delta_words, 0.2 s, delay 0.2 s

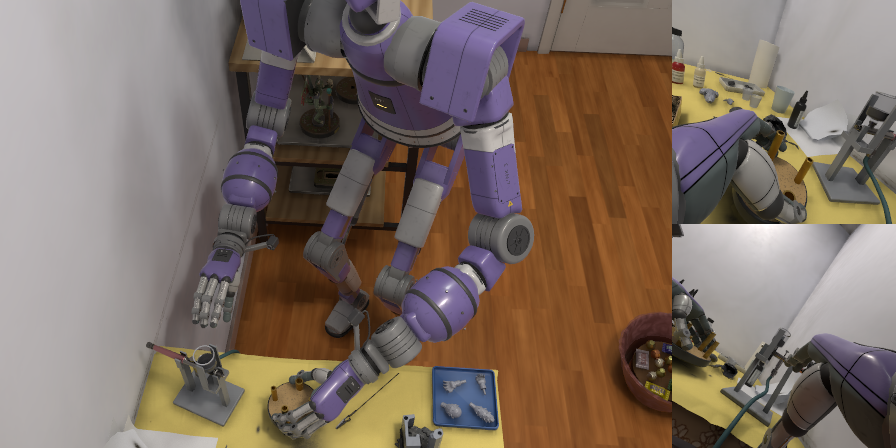R -228 1103 698, -12 60 -79, -9 -80 -59, 96, tips 15 -12 123, 21 106 124, 4 106 125, -13 107 122. L -90 1118 539, -81 56 15, 26 12 96, 69, tips 14 -4 124, 21 -88 125, 4 -88 125, -13 -94 121. Base. Camera 1827, 0 76 65, 100 0 0

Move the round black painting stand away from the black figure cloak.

R right 0t500500500 L right 16 down 3 away 37 cw 17 close 15t504463496i500520499m500509499r500509500 B500500500
